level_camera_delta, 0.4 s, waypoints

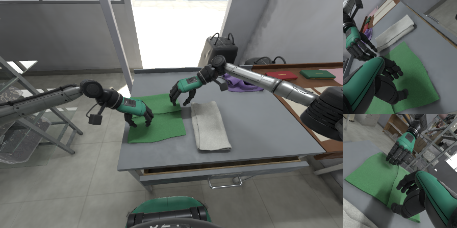R 45 404 395, -25 97 -6, -95 -26 -19, 35, tips 15 22 124, 21 72 125, 4 72 125, -12 72 121, -28 74 109. L -122 422 287, 2 100 0, -98 2 -19, 35, tips 15 -22 124, 21 -72 125, 4 -72 125, -12 -73 121, -28 -75 109. Base. Head -5 42. Camera 1264, 1 78 63, 100 -1 0

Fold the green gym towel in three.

R497504424503498484501t500500500i500500500m500500501r500500500 L488501467500511498501t499500500i500500500m500500500r500500500l500500500 B500500500 E500501
